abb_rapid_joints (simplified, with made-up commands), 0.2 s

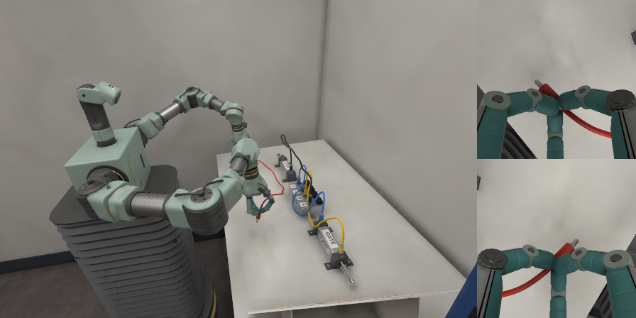R joints 96 33 -91 100 -137 121 34, 527 -185 101, 12 -18 -98, -98 14 -14, 3, tips 0 -10 133, 5 3 128, -9 8 133. L joints 111 42 -112 99 -116 98 25, 537 272 104, 11 13 -99, 99 1 11, 3, tips 0 11 133, 5 -3 128, -9 -7 133. Torso joints 286. Base. Camera 419 -860 718, 7 87 -49, 99 -13 -9
T_ROB_R: MoveAbsJ [96.1,32.8,-90.9,100.5,-136.6,121.5,33.9], v10, fine, tool0;
T_ROB_R: g_MoveTo 2.9;
T_ROB_R: Set_thumb [0.0,-10.4,132.8];
T_ROB_R: Set_index [4.9,3.3,127.7];
T_ROB_R: Set_middle [-9.0,8.0,133.1];
T_ROB_L: MoveAbsJ [110.6,42.0,-112.5,98.8,-116.1,98.4,25.2], v10, fine, tool0;
T_ROB_L: g_MoveTo 2.6;
T_ROB_L: Set_thumb [0.0,10.8,132.9];
T_ROB_L: Set_index [4.6,-3.0,127.8];
T_ROB_L: Set_middle [-9.1,-7.2,133.4];
Set_torso [286.1];
Set_base [0.0,0.0,0.0];

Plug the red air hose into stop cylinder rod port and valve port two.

T_ROB_R: MoveAbsJ [93.1,31.7,-83.7,101.9,-139.7,117.7,45.9], v200, fine, tool0;
T_ROB_R: g_MoveTo 0.0;
T_ROB_R: Set_thumb [0.0,-3.9,128.4];
T_ROB_R: Set_index [2.9,2.1,127.1];
T_ROB_R: Set_middle [-0.4,0.6,125.7];
T_ROB_L: MoveAbsJ [108.8,46.9,-106.4,97.8,-114.6,92.3,30.1], v150, fine, tool0;
T_ROB_L: g_MoveTo 0.0;
T_ROB_L: Set_thumb [0.0,3.5,127.7];
T_ROB_L: Set_index [2.3,-1.6,126.8];
T_ROB_L: Set_middle [0.7,0.3,125.2];
Set_base [0.1,0.0,0.0];
